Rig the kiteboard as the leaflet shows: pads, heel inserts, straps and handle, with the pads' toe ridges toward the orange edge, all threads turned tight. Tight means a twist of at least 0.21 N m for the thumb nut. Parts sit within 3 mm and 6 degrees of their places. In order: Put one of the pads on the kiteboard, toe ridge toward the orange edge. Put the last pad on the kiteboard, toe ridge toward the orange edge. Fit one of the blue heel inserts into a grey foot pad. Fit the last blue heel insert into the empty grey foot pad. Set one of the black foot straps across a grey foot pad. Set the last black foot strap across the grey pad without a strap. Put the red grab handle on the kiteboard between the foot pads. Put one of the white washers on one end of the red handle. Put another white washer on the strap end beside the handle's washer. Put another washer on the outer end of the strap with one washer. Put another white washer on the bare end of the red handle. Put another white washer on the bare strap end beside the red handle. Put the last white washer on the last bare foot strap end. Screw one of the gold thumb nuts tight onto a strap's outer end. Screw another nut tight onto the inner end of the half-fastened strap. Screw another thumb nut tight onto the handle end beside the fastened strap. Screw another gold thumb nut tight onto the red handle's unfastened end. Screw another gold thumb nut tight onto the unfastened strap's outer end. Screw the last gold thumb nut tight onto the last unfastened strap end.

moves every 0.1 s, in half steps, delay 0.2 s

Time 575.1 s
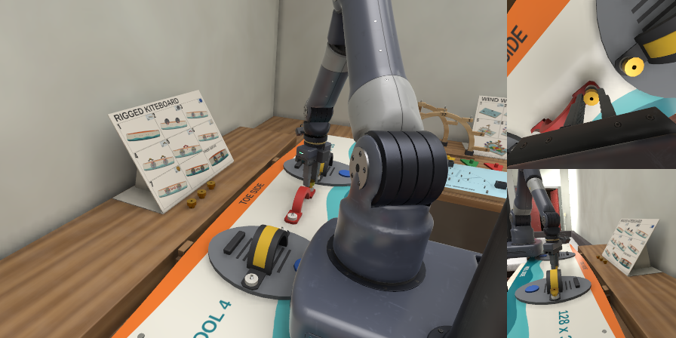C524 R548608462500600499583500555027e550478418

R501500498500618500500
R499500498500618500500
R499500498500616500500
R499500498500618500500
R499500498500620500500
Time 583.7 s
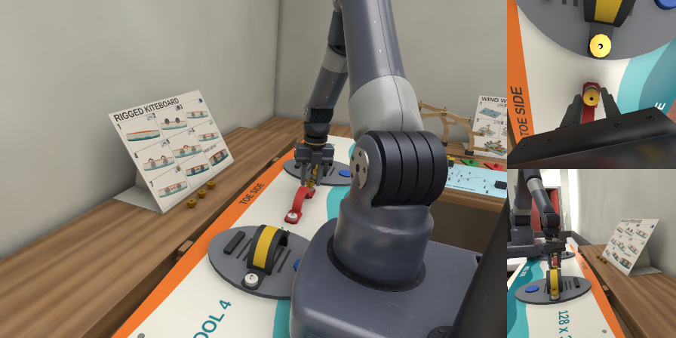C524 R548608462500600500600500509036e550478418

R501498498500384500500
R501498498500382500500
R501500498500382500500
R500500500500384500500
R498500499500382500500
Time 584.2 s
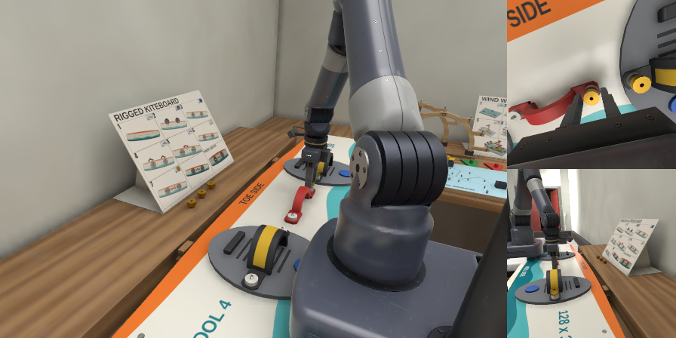C524 R548608462500600499527501596036e550478418

R499498498500382500500
R501498498502384501500
R500500500502382501494
R500500500500384500500
R501500498500390500500
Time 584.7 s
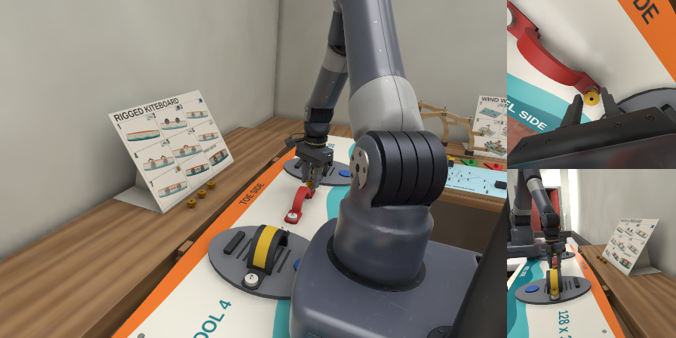C524 R548608462499600499427500568030e550478418

R501498498500430500500
hold
hold
hold
R500500500500548500485
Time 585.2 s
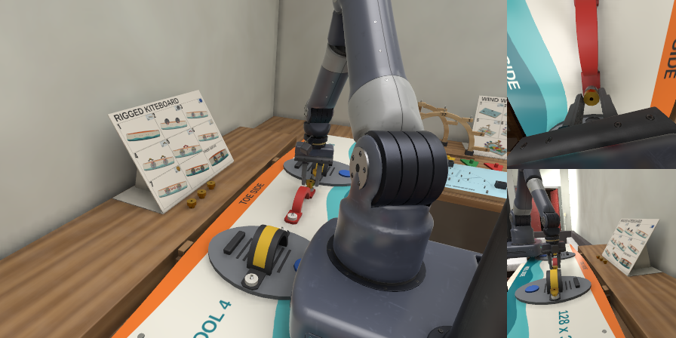C524 R548608462500600499402500521030e550478418

R501500498500598500500
R501500498500616500500
R501500498500618500500
R501500498500618500500
R501500498500618500500
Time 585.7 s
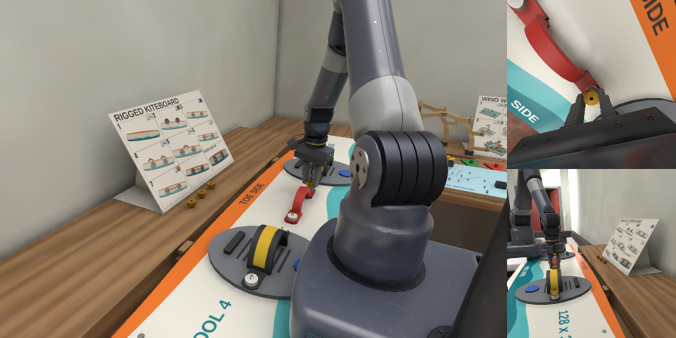C524 R548608462500600499446500584026e550478418

R499500498500618500500
R499500498500616500500
R501500498500618500500
R501500498500616500500
R501500498500616500500
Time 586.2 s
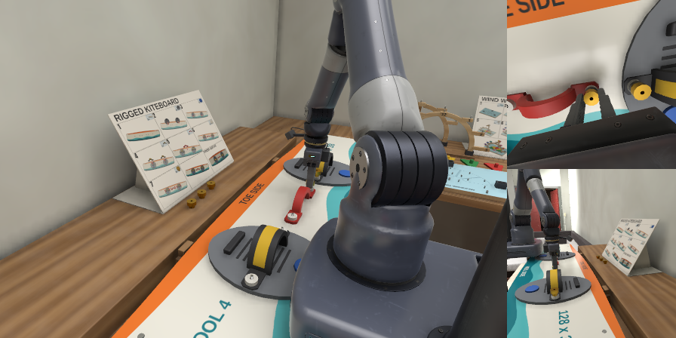C524 R548608462500600500552500586026e550478418

R500500500500616500500
R500500500500616500500
R500500500500618500500
R500500500500616500500
R500500500500618500500
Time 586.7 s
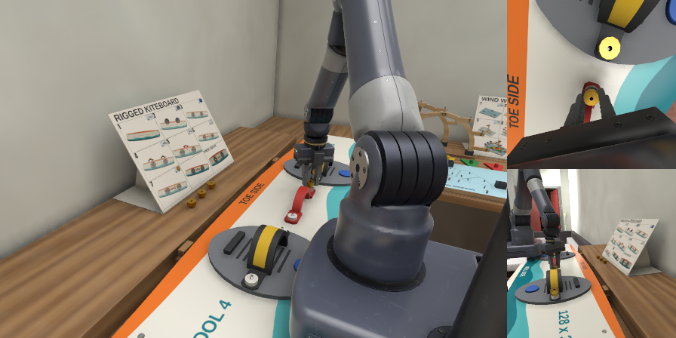C524 R548609462500600500600500494026e550478418

R501500498500616500500
R501500498500618500500
R501500498500618500500
R501500498500618500500
R501500498500616500500
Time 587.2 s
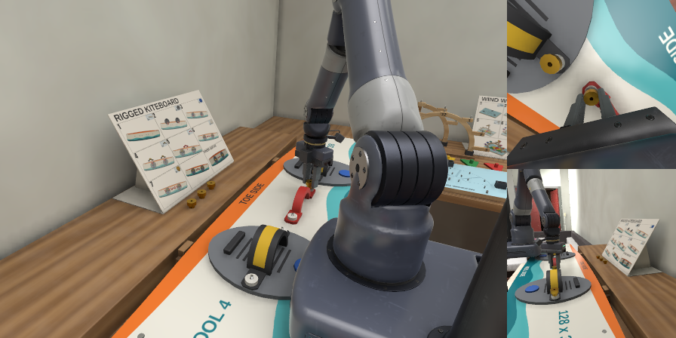C524 R548609462500600499548499412026e550478418

R501500498500618500500
R501500498500618500500
R501500498500616500500
R501500498500616500500
R501500498500600500510
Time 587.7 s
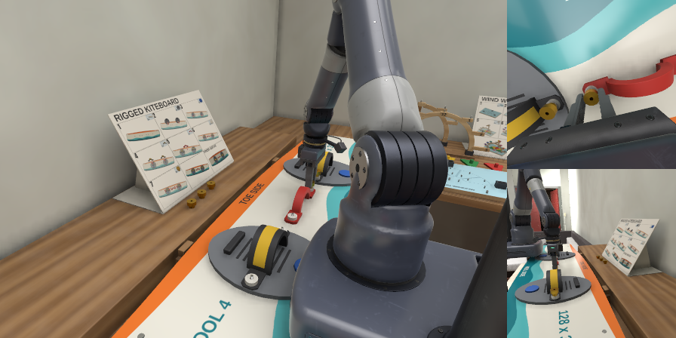C524 R548609462500600499444499417026e550478418

R501500498500520500500
R501500498500434500500
R500500500502394501500
R498500499502388501500
R500498500500386500500
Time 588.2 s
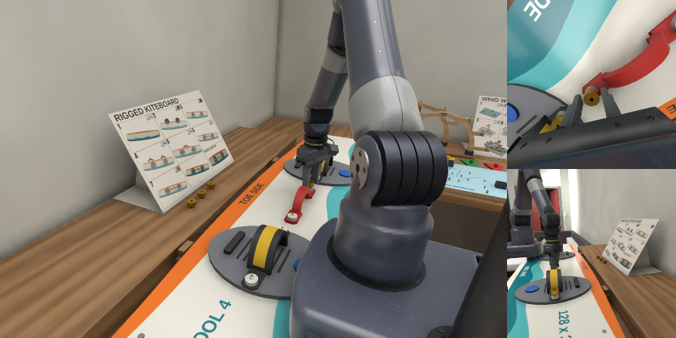C524 R548609462500600499438500421036e550478418

R500498500500386500500
R501498498500386500500
R501500498500384500500
R500500500500384500500
R500500500500388500500
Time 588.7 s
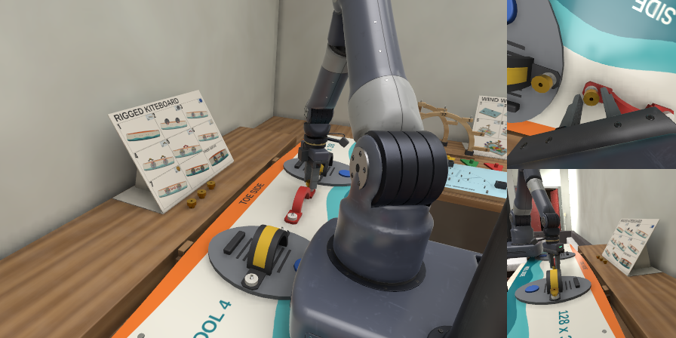C524 R548609462500600500530500405036e550478418

R501498498500386500500
R501498498500386500500
R501498498500386500500
R498500499500384500500
R498500499500386500500
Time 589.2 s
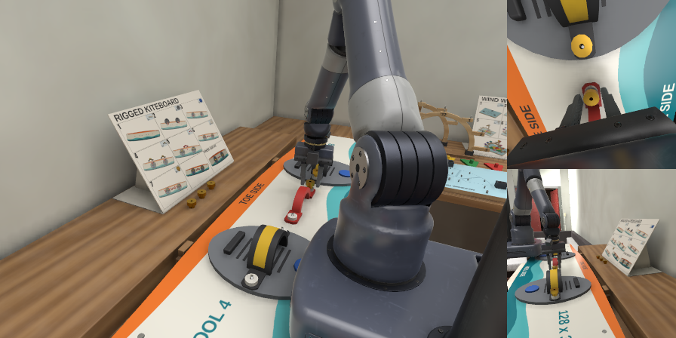C524 R548609462500600499600500492036e550478418

R501500498500386500500
R501498498500386500500
R501498498500384500500
R500500500500386500500
R500500500500386500500
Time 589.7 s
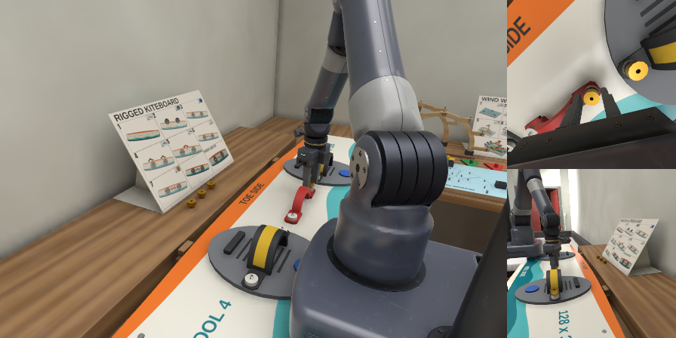C524 R548609462500600499563501577036e550478418

R500500500500388500500
R501498498502386501494
R501498498502384501500
R501498498500394500500
R500500500500432500500
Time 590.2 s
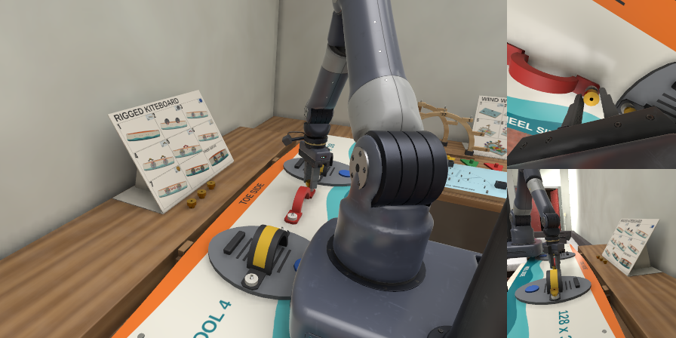C524 R548609462500600499462500593030e550478418

R500500500500478500500
hold
hold
R499500498500550500485
R499500498500600500500
